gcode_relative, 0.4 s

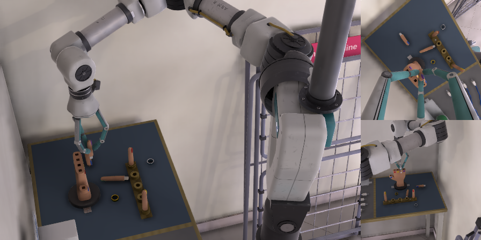R 540 -219 194, -1 0 -100, -69 72 1, 9, tips 0 -11 199, 10 5 200, -9 5 199. Base. Camera 202 904 1357, 5 -73 -68, -100 -7 0

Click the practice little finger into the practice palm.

G91 G1 X25.0 Y-4.5 Z-0.2 A0.0 B0.0 C-2.1 S0.0
